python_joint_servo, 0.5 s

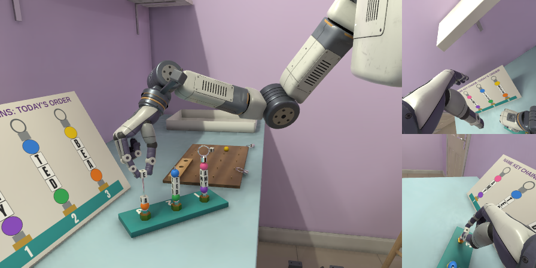R joints 31 14 -33 91 53 -74 -2, 533 0 126, -25 26 -93, 72 70 0, 3, tips 15 32 124, 16 57 126, 7 44 66, -10 43 58, -21 41 53. L joints 101 10 -71 77 62 -97 61, 624 -19 495, 0 0 -100, -100 0 0, 96, tips 15 12 123, 21 -106 124, 4 -106 125, -13 -107 122, -28 -104 102. Torso joints 790. Camera 281 565 364, 21 -94 -26, -98 -21 -2
right.servo_j([0.539, 0.245, -0.572, 1.580, 0.918, -1.297, -0.042])
right.gripper.move(0.003)
right.move_thumb(0.015, 0.032, 0.124)
right.move_index(0.016, 0.057, 0.126)
right.move_middle(0.007, 0.044, 0.066)
right.move_ring(-0.010, 0.043, 0.058)
right.move_little(-0.021, 0.041, 0.053)
left.servo_j([1.771, 0.175, -1.240, 1.336, 1.084, -1.689, 1.059])
left.gripper.move(0.096)
left.move_thumb(0.015, 0.012, 0.123)
left.move_index(0.021, -0.106, 0.124)
left.move_middle(0.004, -0.106, 0.125)
left.move_ring(-0.013, -0.107, 0.122)
left.move_little(-0.028, -0.104, 0.102)
torso.move(0.790)

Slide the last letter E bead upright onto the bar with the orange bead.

right.servo_j([0.499, 0.236, -0.586, 1.500, 0.912, -1.212, -0.115])
right.gripper.move(0.000)
right.move_thumb(0.015, 0.034, 0.124)
right.move_index(0.016, 0.056, 0.126)
right.move_ring(-0.010, 0.042, 0.058)
